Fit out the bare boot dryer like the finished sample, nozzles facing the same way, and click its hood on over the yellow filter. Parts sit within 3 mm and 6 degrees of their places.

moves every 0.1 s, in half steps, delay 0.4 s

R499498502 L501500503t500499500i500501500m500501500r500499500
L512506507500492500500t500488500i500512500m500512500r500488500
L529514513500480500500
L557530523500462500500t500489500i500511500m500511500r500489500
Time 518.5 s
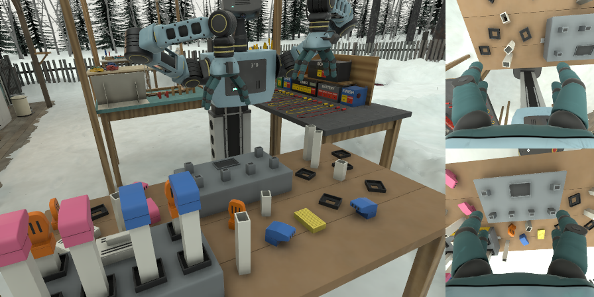C523 R499546452500600500594500533112t519434631i519566631m481566631r481434631e430503482 L576532481500600500406500467112t519566631i519434631m481434631r481566631e618491543

L586544534500444500500t500489500i500511500m500511500r500489500
L610556543500428500500t500489500i500511500m500511500r500489500
L626564546500418500500t500498500i500503500m500503500r500497500e559542577
L631568548501412498500t500491500i500515500m500515500r500485500
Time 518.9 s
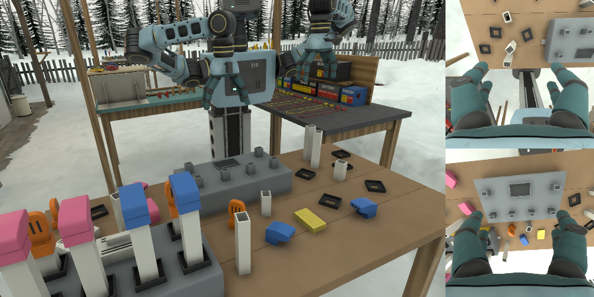C523 R499546452500600500594500533112t519434631i519566631m481566631r481434631e430503482 L579534482500600500409500458093t519554631i519445631m481445631r481555631e621492546

L631568548501412498500t500497500i500504500m500504500r500496500
L619564546501418498500
R499500502 L606558541501428498500t500492499i500511499m500511499r500488499
L586546534501442498500t500501499i500499499m500499499r500501499
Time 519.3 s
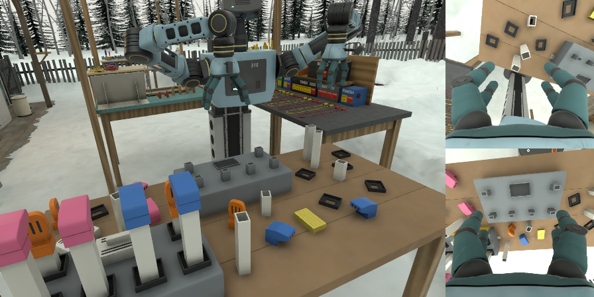C523 R499546452500600500594500533112t519434631i519566631m481566631r481434631e430503482 L599544489499600500436500423076t519546632i519454632m481454632r481546632e631499558

L563534525501456498500t500502500
L541520517501472498500i500494500m500494500
L520510509501484498500r500504500
L507504505501494498500
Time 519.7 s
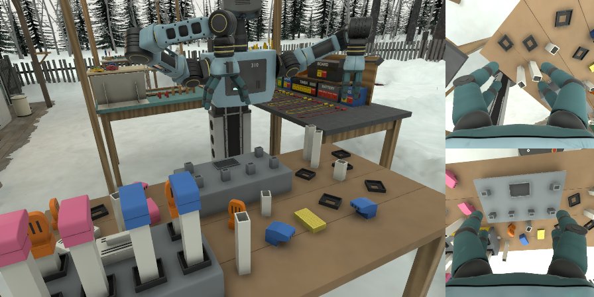C523 R500546452500600500594500533112t519434631i519566631m481566631r481434631e430503481 L618555496499600500474500403059t519538631i519463631m481463631r481536631e638509569

hold
hold
hold
hold
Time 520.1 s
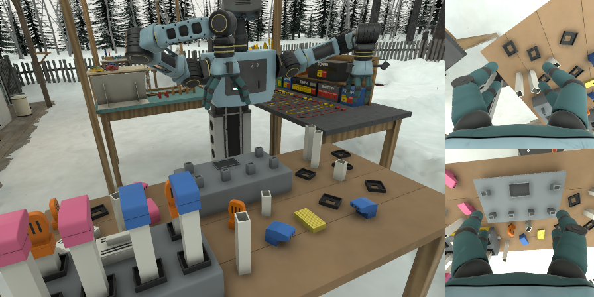C523 R500546452500600500594500533112t519434631i519566631m481566631r481434631e430503481 L623557498500600500487500401069t519543631i519458631m481458631r481543631e639512572

hold
L497496501
L497496503
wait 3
B501500500
B506500498
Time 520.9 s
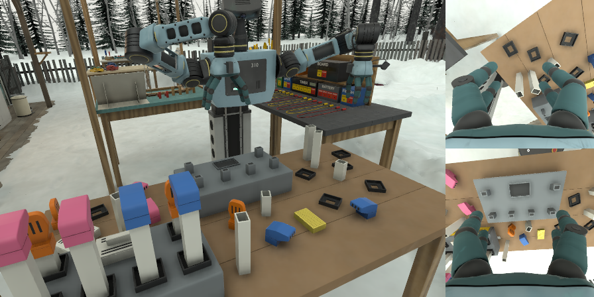C523 R500546452500600500594500533112t519434631i519566631m481566631r481434631e430503481 L623557498500600500487500401069t519543631i519457631m481457631r481543631e639512572

B516499495
B528499492
B538498489
B546498487
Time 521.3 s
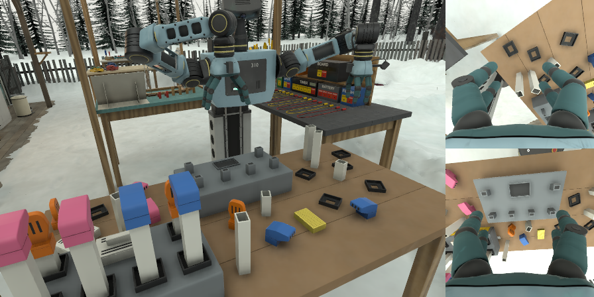C523 R499545452500600500594500533112t519434631i519566631m481566631r481434631e430503481 L623557497500600500487500401069t519543631i519457631m481457631r481543631e639512571

B551498485
B554498484
B554497484
B552497485
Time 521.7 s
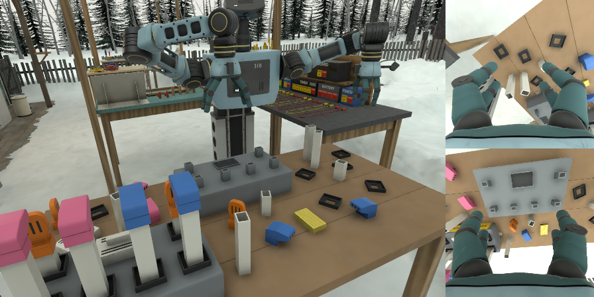C523 R500546438500600500595500530112t519434631i519566631m481566631r481434631e432503469 L625557480500600500484500401069t519543631i519457631m481457631r481543631e643512553

B548498486
B542499488
B533499490
B522499493
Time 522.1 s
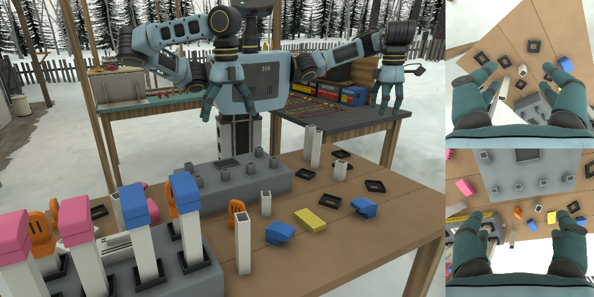C523 R501546417500600500597500526112t519434631i519566631m481566631r481434631e433503451 L627557452500600500479500402069t519543631i519457631m481457631r481543631e649512526

B511499497
L497496508
hold
hold
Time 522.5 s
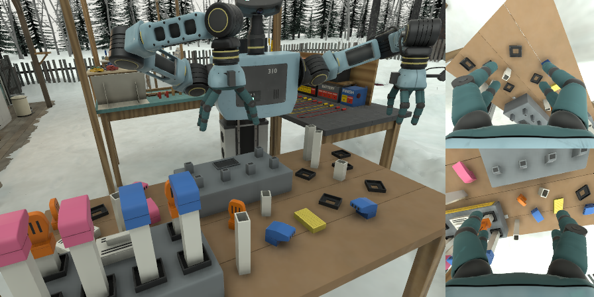C523 R500546403500600501597500523112t519434631i519566631m481566631r481434631e434503440 L628558435500600501476501403069t519543631i519457631m481457631r481543631e652512508

hold
hold
hold
hold
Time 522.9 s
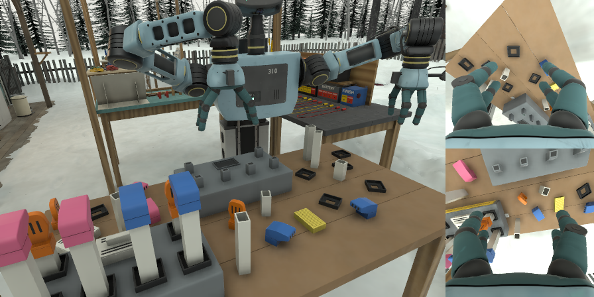C523 R500545403500600500597500523112t519434631i519566631m481566631r481434631e434503439 L628557435500600500476500403069t519543631i519457631m481457631r481543631e652512507

hold
hold
hold
R515512506500496500500t500502500i500498500m500498500r500502500 L498520506
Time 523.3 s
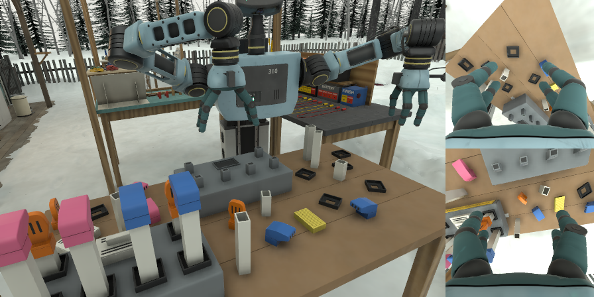C523 R500546403500600500597500523112t519434631i519566631m481566631r481434631e434503439 L628557434500600500476500403069t519543631i519457631m481457631r481543631e652512507

R532528512500492500500t500512500i500488500m500488500r500512500 L495546509
R559548520500484500500 L494580517e514542509
R580564525500478500500t500511500i500489500m500489500r500511500 L492608521e516556510
R600578530500474500500t500511499i500490499m500490499r500510499 L491632524e516562514
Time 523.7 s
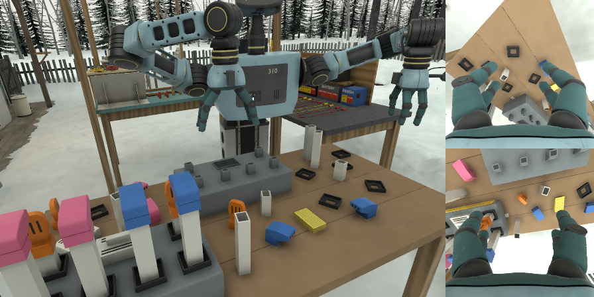C523 R501546403500600500597500523112t519435631i519565631m481565631r481435631e434503439 L628558435500600500476500403069t519543631i519457631m481457631r481543631e652512507

R610588532501472498500t500511500i500489500m500489500r500511500 L490644526e512562513
R615594534501470498500t500511500i500489500m500489500r500511500 L488648527e509556510
R615596534499468497500t500505500i500495500m500495500r500505500 L488646527e507554505
R617596537499468497500t500504500i500496500m500496500r500504500 L488630526498498499500e504540501
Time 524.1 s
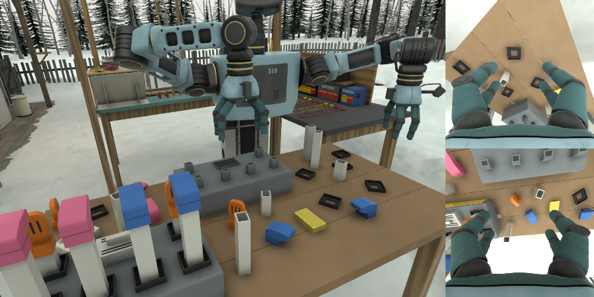C523 R512555406499600500594501534087t519449631i519552631m481552631r481448631e442503434 L627574437500600501476501403069t519543631i519457631m481457631r481543631e654520509

R617596537499468497500i500497500m500497500r500503500 L490612522
R617596537501470498500t500510499i500485499m500485499r500515499 L491586518
R617596537501470498500t500504500i500494500m500494500r500506500 L493562512
R615596534499470497500t500498500i500501500m500501500r500499500 L497536508e501514496
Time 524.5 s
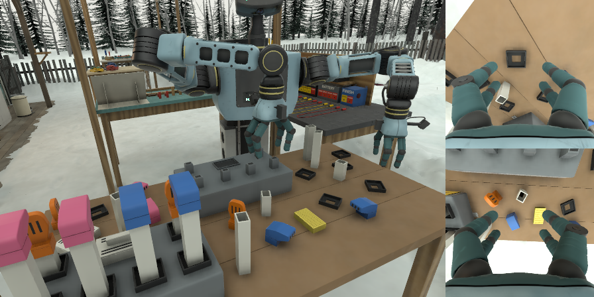C523 R532571411499600500587501550069t519459631i519543631m481543631r481457631e458506427 L625598441500600501476501403069t519543631i519457631m481457631r481543631e655529510

R615594534500468496500
R613592535500470496500
R611590535499470497500
R598582530499474497500
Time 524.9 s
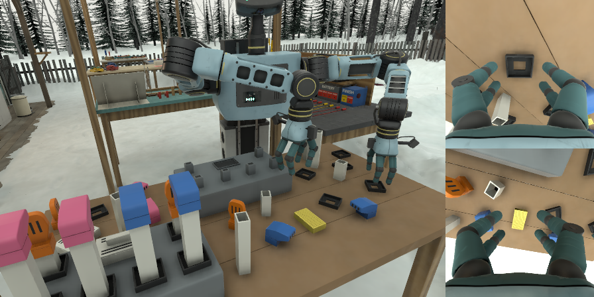C523 R551587416498600501577501564056t519464631i519536631m481536631r481464631e478513423 L624611443501600500477500403069t519543631i519457631m481457631r481543631e655531509

R584570527499478497500
R561556518499484497500
R540544513499488497500
R521528506
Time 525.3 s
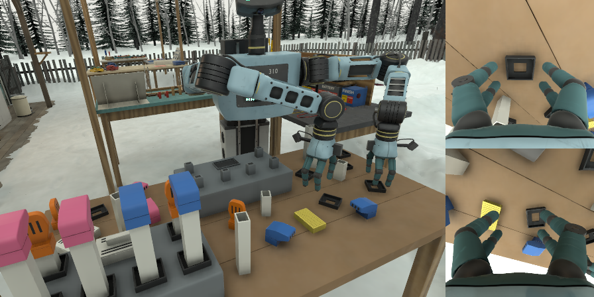C523 R570602422499600501565500576064t519460631i519540631m481540631r481460631e498524425 L624611444501600500477500403069t519543631i519457631m481457631r481543631e655532509

hold
R501502503
hold
L497498503
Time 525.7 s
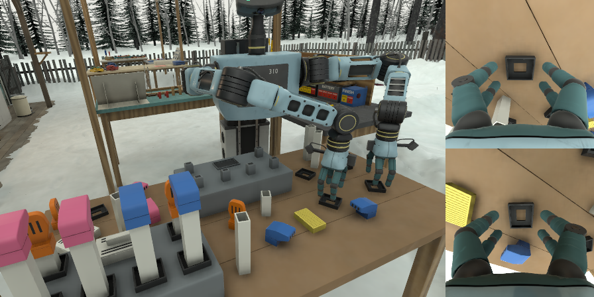C523 R579611424499600501559500581064t519460631i519540631m481540631r481460631e506531428 L624611444500600500477500403069t519543631i519457631m481457631r481543631e655532509

hold
hold
hold
hold
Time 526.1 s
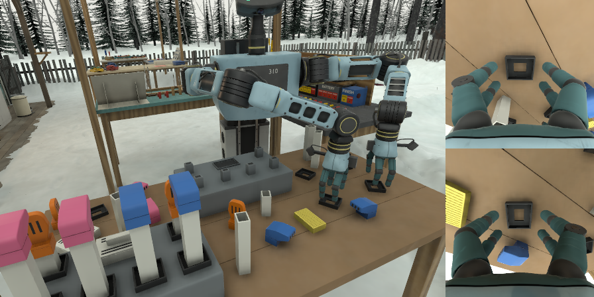C523 R579611424500600501558500581064t519460631i519540631m481540631r481460631e507531429 L624611444500600500477500403069t519543631i519457631m481457631r481543631e655532509

R495498502
hold
hold
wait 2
R498516499498500499500
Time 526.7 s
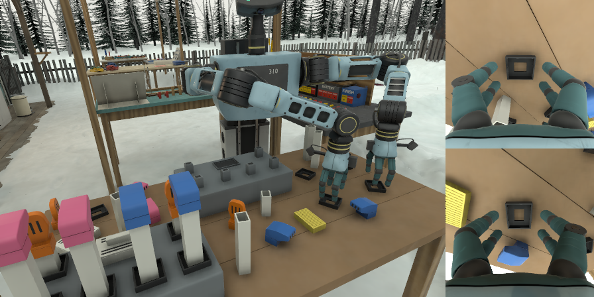C523 R579611424500600500558500581064t519460631i519540631m481540631r481460631e506531428 L624611444500600500477500403069t519543631i519457631m481457631r481543631e655532509

R498532499
R498542499
R497538501t500505500i500495500m500495500r500505500
R497530501
R497520501t500505500
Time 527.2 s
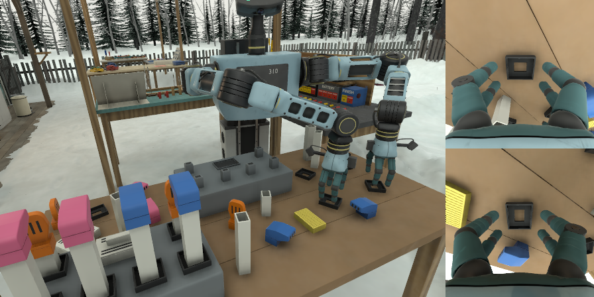C523 R579613424500600500559500581064t519460631i519540631m481540631r481460631e507532429 L624611444500600500477500403069t519543631i519457631m481457631r481543631e655532509

R497512501t500505500i500495500m500495500r500505500
Rt500505500i500495500m500495500r500505500
Rt500505500i500495500m500495500r500505500
Rt500501500i500499500m500495500r500505500
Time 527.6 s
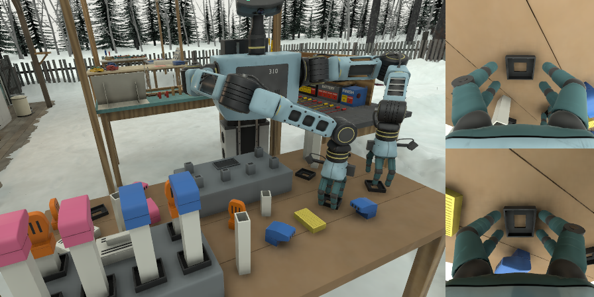C523 R579619424500600500559500581056t519464631i519536631m481536631r481464631e508535429 L624611444500600500477500403069t519543631i519457631m481457631r481543631e655532509

Rt500504499i500494499m500494499r500506499
R497494501t500512497i500480495m500481495r500519495
R495478502500498500500t500520494i500468490m500469490r500530490
R487456501500496500500t500522494i500466488m500466488r500533488
R463440501500490500500
R434436499500482500500i500466488 L497498501
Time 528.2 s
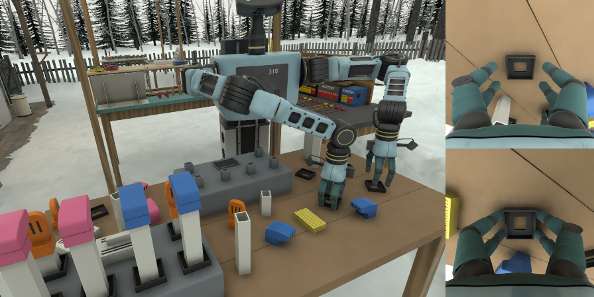C523 R579620424500600500558500581049t519468631i519533631m481533631r481468631e508536429 L624611444500600500477500403069t519543631i519457631m481457631r481543631e655532509

R398436499500472500500
R373438498500464500500
R355440500502460501500
R349442500502458501500e356444485
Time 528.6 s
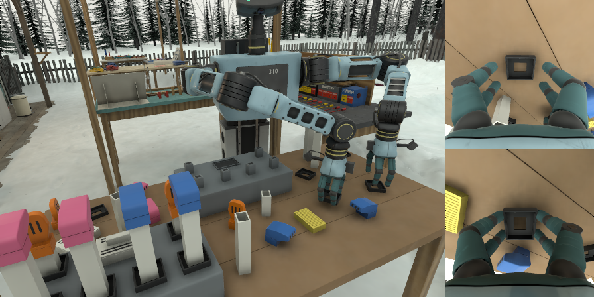C523 R576613424500600500556500583046t519470630i519532631m481531631r481470631e502530426 L624611444500600500477500403069t519543631i519457631m481457631r481543631e655532509

R344444500501456503500
R344446500501456503500
R344448500501454503500
R342450499501454503500
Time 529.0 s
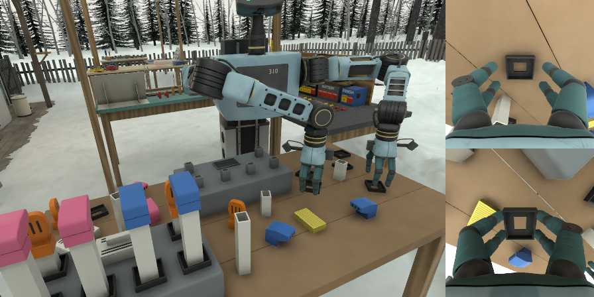C523 R556603423501600499538500592046t519470630i519532631m481531631r481470631e480520421 L624611444500600500477500403069t519543631i519457631m481457631r481543631e655532509

R342452499501454503500
R342454499500456504500
R342456499500456504500
R344456500501456503500
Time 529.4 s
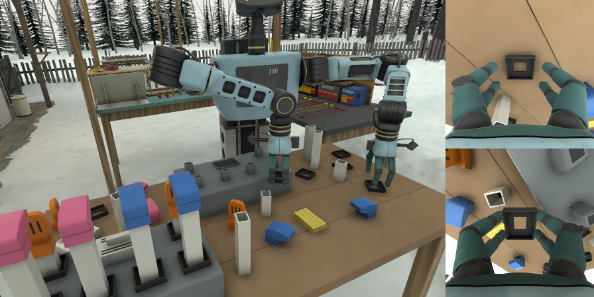C523 R531594423501600499514501599046t519470630i519532631m481531631r481470631e454514425 L624611444500600500477500403069t519543631i519457631m481457631r481543631e655532509

R351460500501456503500
R359470501501460503500
R380494501500466504500
R404518501500472504500
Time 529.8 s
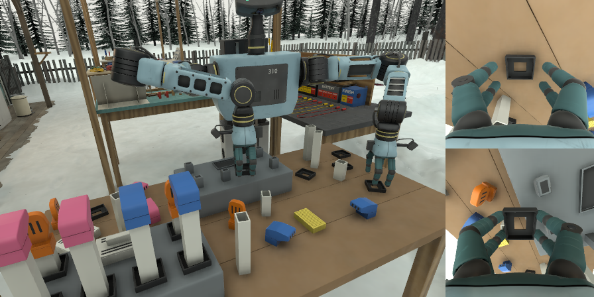C523 R505586423501600499488501599046t519470630i519532631m481531631r481470631e427517439 L624611444500600500477500403069t519543631i519457631m481457631r481543631e655532509

R434536501500480504500
R457540501499488502500
R478530501499494502500
hold
